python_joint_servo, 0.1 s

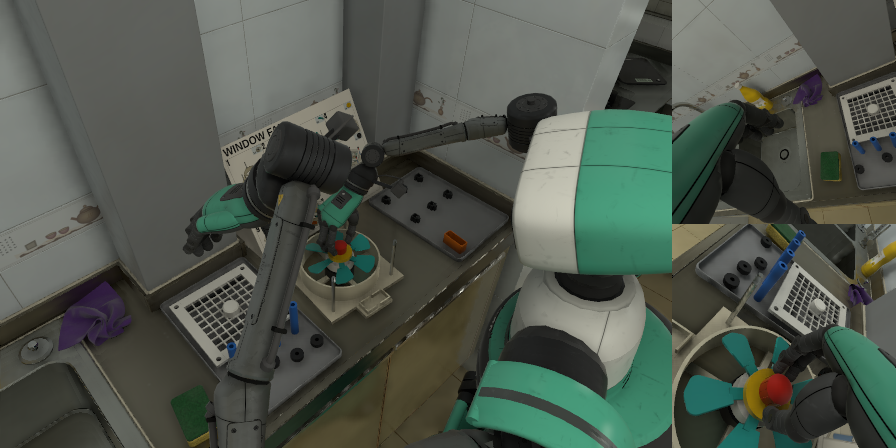R joints 95 62 -104 94 118 -48 -53, 507 -221 876, 0 0 -100, 34 94 0, 34, tips 15 22 125, 24 71 126, 7 71 125, -10 40 66, -21 39 59. L joints 107 49 -50 114 81 -114 57, 424 172 1247, 0 0 -100, -100 0 0, 96, tips 15 12 123, 21 -106 124, 4 -106 125, -13 -107 122, -28 -104 102. Torso joints 254. Base. Camera 110 507 1719, 36 -63 -69, -87 -49 1
right.servo_j([1.656, 1.090, -1.820, 1.645, 2.061, -0.834, -0.927])
right.gripper.move(0.034)
right.move_thumb(0.015, 0.022, 0.125)
right.move_index(0.024, 0.071, 0.126)
right.move_middle(0.007, 0.071, 0.125)
right.move_ring(-0.010, 0.040, 0.066)
right.move_little(-0.021, 0.039, 0.059)
left.servo_j([1.859, 0.854, -0.878, 1.995, 1.409, -1.982, 1.001])
left.gripper.move(0.096)
left.move_thumb(0.015, 0.012, 0.123)
left.move_index(0.021, -0.106, 0.124)
left.move_middle(0.004, -0.106, 0.125)
left.move_ring(-0.013, -0.107, 0.122)
left.move_little(-0.028, -0.104, 0.102)
torso.move(0.254)
base.move(0.000, 0.000, 0.000)

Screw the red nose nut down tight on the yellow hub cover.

right.servo_j([1.582, 0.962, -1.719, 1.431, 2.209, -1.135, -1.387])
right.gripper.move(0.012)
right.move_thumb(0.015, 0.028, 0.125)
right.move_index(0.024, 0.066, 0.126)
right.move_middle(0.007, 0.066, 0.125)
